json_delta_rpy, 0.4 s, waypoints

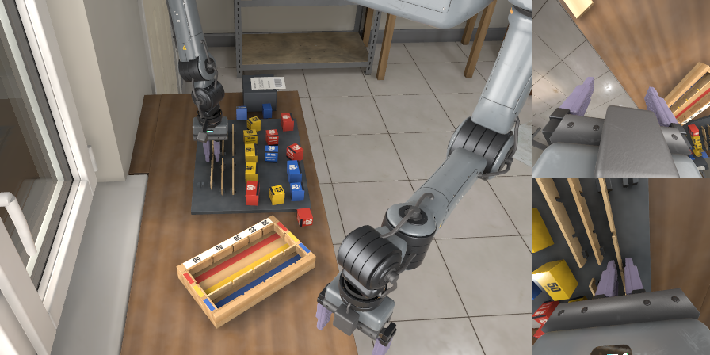R 110 -449 32, 0 0 -100, 67 -74 0, 17. L 460 214 205, 0 0 -100, 0 -100 0, 94. Base. Camera 895 374 946, -59 -46 -66, -63 78 1

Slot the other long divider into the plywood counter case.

{"right": {"grip": 0.00}, "left": {"position": {"x": 0.0, "y": -0.1, "z": 0.0}}, "base": {"forward": 0.0, "left": -0.2, "turn_left": 0.0}}
